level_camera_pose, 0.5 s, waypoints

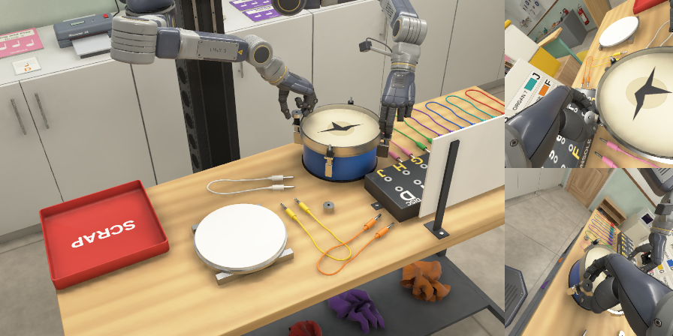R 75 733 1212, -1 100 -1, 94 1 35, 31, tips 15 24 124, 24 70 126, 7 70 125, -10 40 65, -22 39 59. L 304 733 1129, 0 100 0, 34 0 94, 19, tips 15 -31 124, 24 -64 125, 7 -66 125, -10 -40 59, -21 -40 53. Base. Camera 866, -4 60 80, 100 6 0
R519683553499600499594501535031t500500500i500500500m500500500r500500500l500500500 L576683532500600500534500594019t500500500i500500500m500500500r500500500l500500500 B500500500

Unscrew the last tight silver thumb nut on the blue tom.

R519683553500600499600500493031m500501501l501500500 L576683532500600500498500600004t502486495i499506498m499508497r499498498l500499498
